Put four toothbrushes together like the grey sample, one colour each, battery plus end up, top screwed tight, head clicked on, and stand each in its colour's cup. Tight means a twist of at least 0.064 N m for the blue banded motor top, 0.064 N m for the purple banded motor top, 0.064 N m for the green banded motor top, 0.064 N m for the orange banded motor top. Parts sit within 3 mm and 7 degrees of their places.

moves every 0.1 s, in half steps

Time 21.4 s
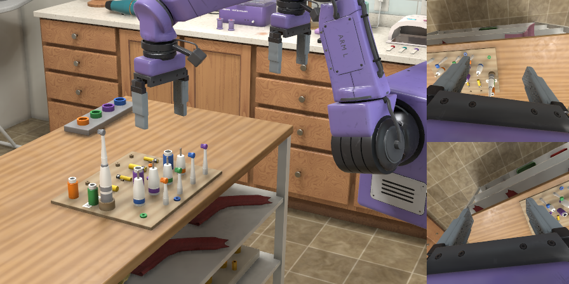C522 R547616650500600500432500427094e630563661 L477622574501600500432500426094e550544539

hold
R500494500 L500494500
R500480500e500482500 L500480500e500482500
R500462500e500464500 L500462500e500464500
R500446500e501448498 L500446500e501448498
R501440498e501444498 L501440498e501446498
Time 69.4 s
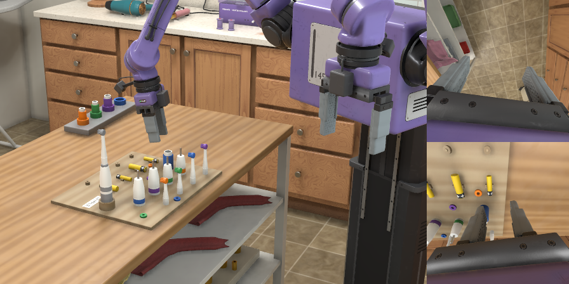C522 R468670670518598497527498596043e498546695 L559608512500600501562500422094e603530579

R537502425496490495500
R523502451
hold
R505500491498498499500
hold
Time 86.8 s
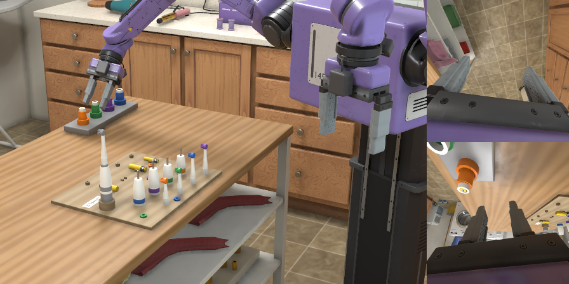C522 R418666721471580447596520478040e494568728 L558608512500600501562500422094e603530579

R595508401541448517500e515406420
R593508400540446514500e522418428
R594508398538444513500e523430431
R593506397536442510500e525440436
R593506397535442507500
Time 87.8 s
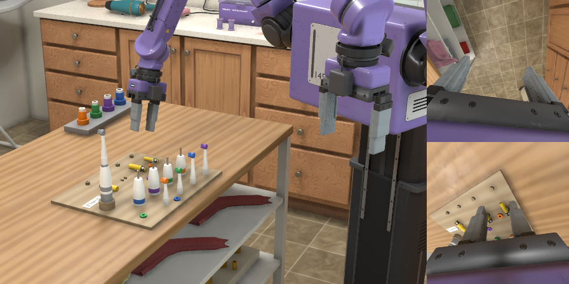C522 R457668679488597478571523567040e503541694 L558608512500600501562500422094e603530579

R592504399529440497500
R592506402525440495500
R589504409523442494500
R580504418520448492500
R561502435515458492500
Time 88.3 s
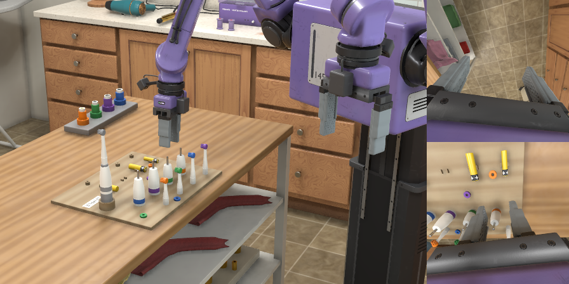C522 R474669660496600493539508592040e513538669 L558608512500600501562500422094e603530579

R545502454511470492500
R526500473506482497500
R511500488
hold
hold
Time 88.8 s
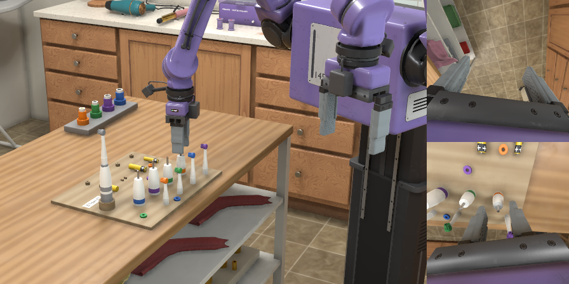C522 R482670652499600500522500598040e518539662 L558608512500600501562500422094e603530579

R500514500
R501530498
R501548498
R500556500
R500550500
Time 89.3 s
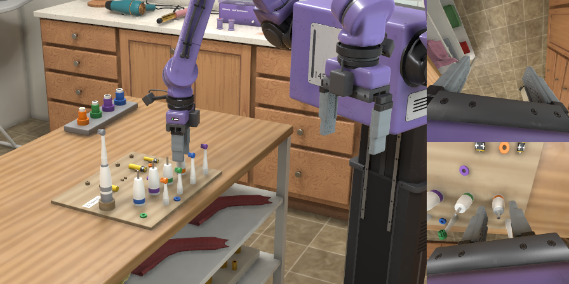C522 R482675652500600500522500598040e512543660 L559608512500600501562500422094e603530579

R500538500e462526503
R502522501e475514505
Re486506504
hold
R500500500500502500473
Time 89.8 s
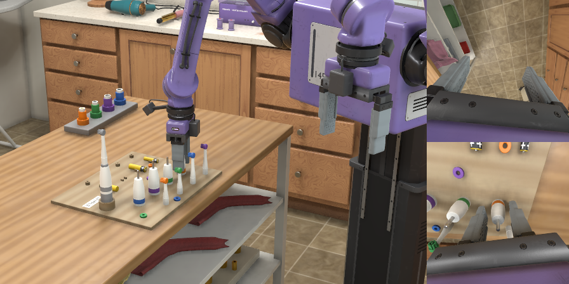C522 R482681652500600500522500598040e507546660 L558608512500600501562500422094e603530579

hold
hold
hold
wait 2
R500484500
R497468501
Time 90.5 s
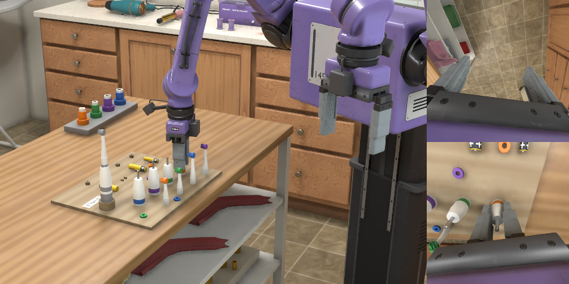C522 R482681652500600500523500597022e507546660 L558608512500600501562500422094e603530579

R489458512500498500500
R474462527
R454470553
R431474575500498500500
R416478591500496500500
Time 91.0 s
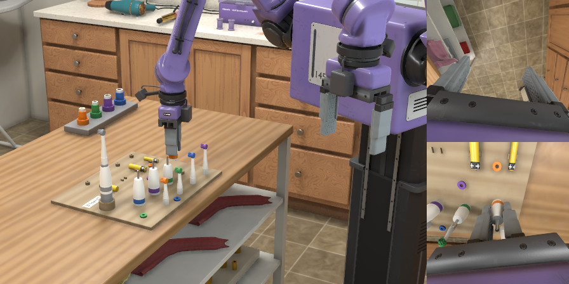C522 R476673659500600500522500598022e508542668 L559608512500600501562501422094e603530579

R408482598
R405484604500496500500e461512588
R405484604502496501500e462516589
R405484604502496501500e465520583
R405484604502496501500e469524572
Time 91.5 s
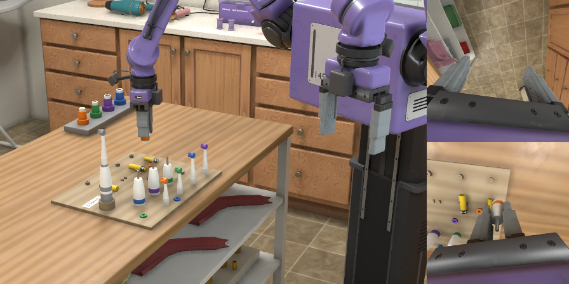C522 R455670680500600499519501598022e500544686 L558608512500600501562500422094e603530579

R405484604e471530564
R405484604502496501500e471536564 L500500500
R405484604e472542575
R405484604502496501500
R405484604
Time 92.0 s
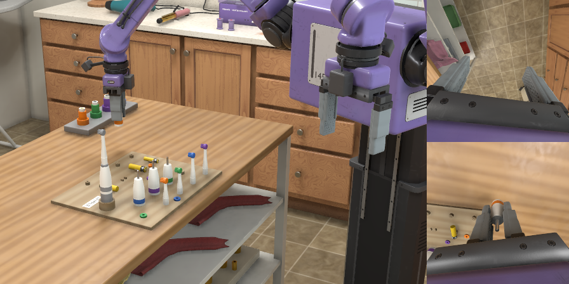C522 R435666702501600500516500599022e494552702 L558608512500600501562500422094e603530579

R405484604502496501500
R404484601499496502500
R405484599499496502500e469582558
R409486595501496503500e469588549
R418486588
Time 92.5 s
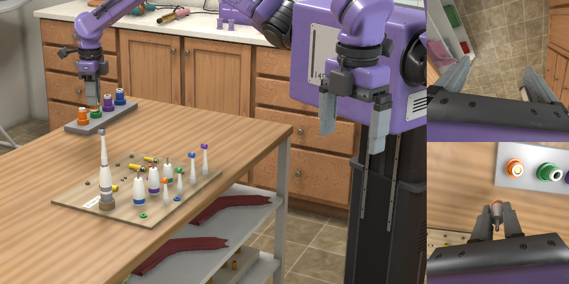C522 R417663722501600499513501599022e487567714 L558608512500600501562500422094e603530579

R436490570502498501500
R453492550
R473494526
hold
hold
